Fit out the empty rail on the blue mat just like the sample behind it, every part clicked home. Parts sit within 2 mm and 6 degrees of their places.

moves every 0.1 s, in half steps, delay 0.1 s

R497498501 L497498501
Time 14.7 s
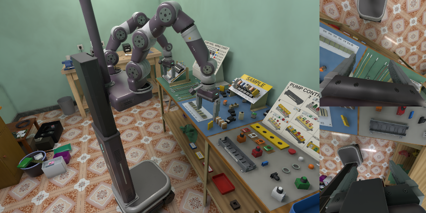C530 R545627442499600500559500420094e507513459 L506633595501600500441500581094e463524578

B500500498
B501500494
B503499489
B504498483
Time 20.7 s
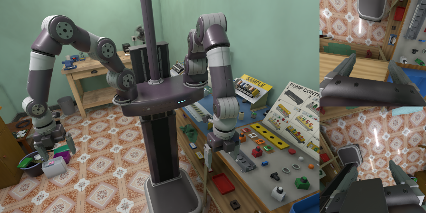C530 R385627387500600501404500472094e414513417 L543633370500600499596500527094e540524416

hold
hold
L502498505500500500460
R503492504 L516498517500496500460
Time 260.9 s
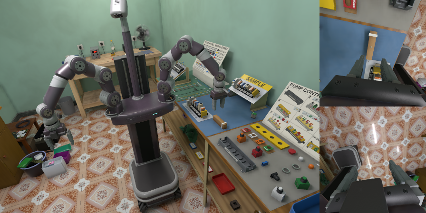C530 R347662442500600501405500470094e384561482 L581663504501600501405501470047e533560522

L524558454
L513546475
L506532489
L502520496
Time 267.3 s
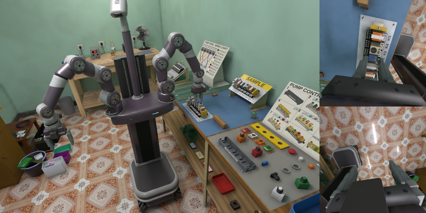C530 R347662442500600501405500470094e384560482 L555672548501600499405501470032e519555541

L500520500
L500520500
L500522500
L500522500
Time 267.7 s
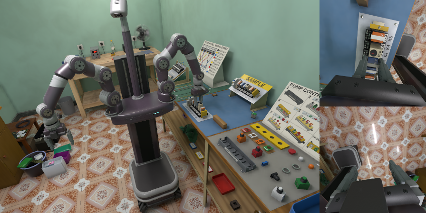C530 R347662442500600501405500470094e384560482 L555676548501600499405501470032e523558541

L500520500
L500520500
L500520500
hold
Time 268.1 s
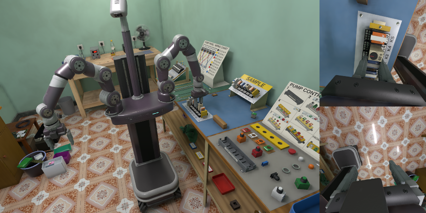C530 R347662442500600501405500470094e384560482 L555680548502600499405501470032e526560542

L500520500
hold
hold
L500512500
L500506500
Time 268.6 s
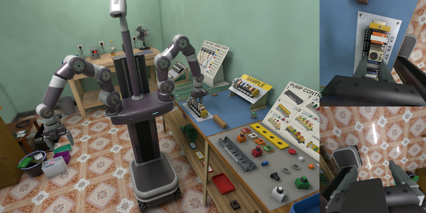C530 R347662442500600501405500470094e384560482 L555680548502600499405501470032e526560542

L500502500
L500498500
hold
hold
L500498500500500500511
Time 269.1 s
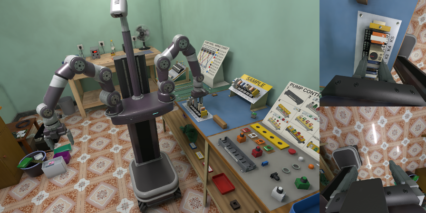C530 R347662442500600501405500470094e384560482 L555680548501600499405501470032e526560542

hold
hold
hold
L502496501
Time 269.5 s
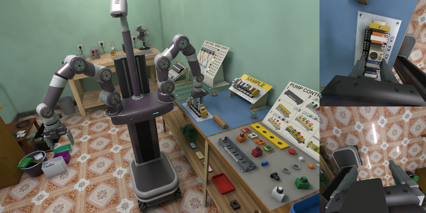C530 R347662442500600501405500470094e384560482 L555679548501600499405501470043e526560542

L502482501
L500466500
L497442501
L497422505
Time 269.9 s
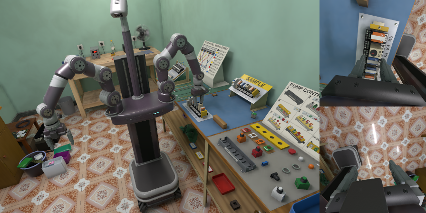C530 R347662442500600501405500470094e384560482 L555674548501600499405501470043e523558541

L490410515
L481408524501500503540
L474424529501500503540
L472446533501500503536
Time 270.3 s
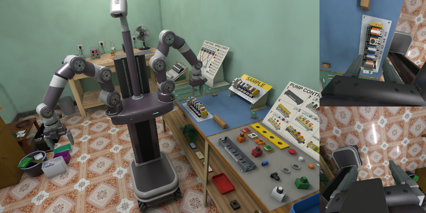C530 R347662442500600501405500470094e384560482 L552655552502600500405502470073e506550538

L477474527
L485494519
L492504512
L497504505
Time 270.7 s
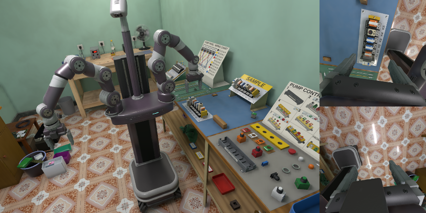C530 R347662442500600501405500470094e384560482 L548650557501600500405501470094e499549536

hold
hold
hold
hold
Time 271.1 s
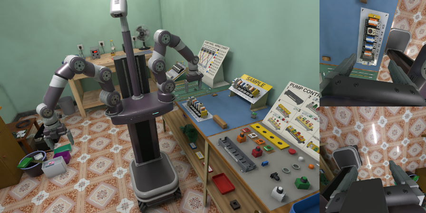C530 R347662442500600501405500470094e384560482 L547651557501600500405501470094e499549536

hold
hold
hold
hold
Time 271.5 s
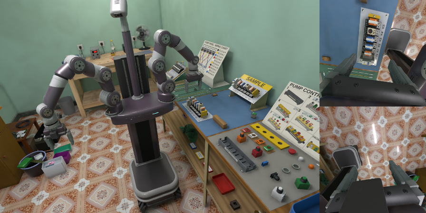C530 R347662442500600501405500470094e384560482 L547651557501600500405501470094e499549536

done
